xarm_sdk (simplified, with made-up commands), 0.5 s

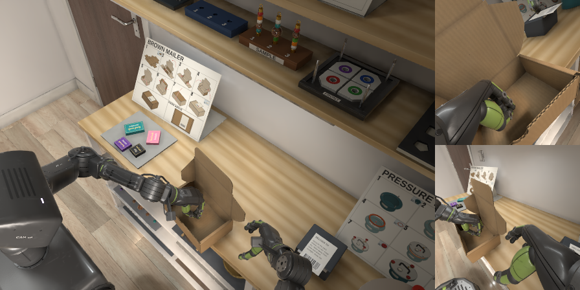R 446 -230 945, -28 53 -80, 89 45 -2, 74, tips 15 3 125, 24 92 125, 6 91 125, -10 40 66, -22 39 60. L 456 -3 816, 4 -13 -99, -93 36 -9, 0, tips 14 -40 121, 24 -48 125, 4 -46 122, -10 -42 61, -21 -40 55. Base. Camera 73 -474 1876, 47 46 -75, 70 -72 0
right.set_servo_cartesian([446.5, -229.7, 944.8, -178.4, -36.7, 115.8])
right.set_gripper_position(653)
right.move_thumb(15.1, 2.6, 124.5)
right.move_index(23.7, 91.6, 125.3)
right.move_middle(6.1, 91.1, 125.3)
right.move_ring(-10.0, 40.0, 66.3)
right.move_little(-21.5, 39.3, 59.9)
left.set_servo_cartesian([455.7, -3.1, 815.6, -175.0, -6.3, -111.8])
left.set_gripper_position(0)
left.move_thumb(14.5, -39.9, 120.7)
left.move_index(23.7, -48.0, 124.7)
left.move_middle(4.1, -46.2, 122.2)
left.move_ring(-9.9, -41.6, 60.5)
left.move_little(-21.2, -39.7, 55.0)
base.move(0.0, 0.0, 0.0)

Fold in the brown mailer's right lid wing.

right.set_servo_cartesian([483.9, -237.4, 948.4, -180.3, -48.0, 102.2])
right.set_gripper_position(526)
right.move_thumb(15.2, 9.0, 124.6)
right.move_index(23.6, 82.2, 125.4)
right.move_middle(6.1, 82.8, 125.3)
right.move_ring(-10.0, 40.4, 66.8)
right.move_little(-21.2, 39.3, 60.2)
left.set_servo_cartesian([453.7, 0.0, 802.7, -176.2, -5.9, -111.5])
left.move_thumb(13.8, -39.2, 120.3)
left.move_index(23.7, -48.4, 124.8)
left.move_middle(3.9, -52.4, 126.2)
left.move_ring(-10.0, -41.7, 60.5)
left.move_little(-21.1, -40.3, 54.7)
base.move(-0.1, -0.1, 0.0)
